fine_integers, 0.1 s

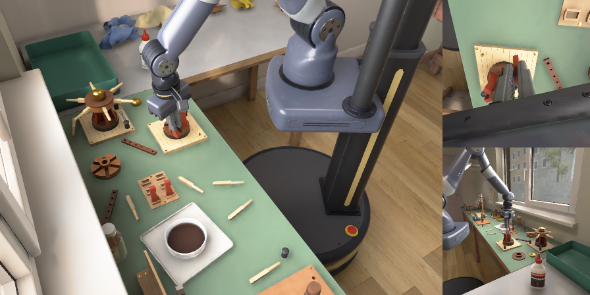R 438 180 110, -7 -7 -100, 63 77 -10, 8. Base. Camera 302 968 833, 1 -70 -72, -100 -2 1
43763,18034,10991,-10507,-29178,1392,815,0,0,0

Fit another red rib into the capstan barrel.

43177,15989,10830,-12712,-28146,1527,0,2,7,0
